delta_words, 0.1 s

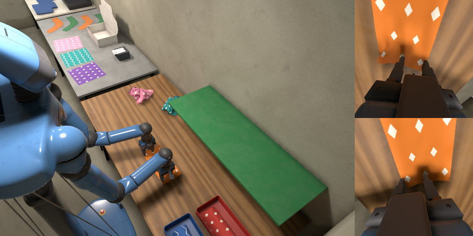R -41 1316 790, 0 100 0, 83 0 56, 48. L -163 1317 974, 0 100 0, -83 0 -55, 48. Base. Camera 1348, 1 72 70, 100 -2 0

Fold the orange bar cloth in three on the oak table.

R down 13 L down 13 tipaway 0 B500500500
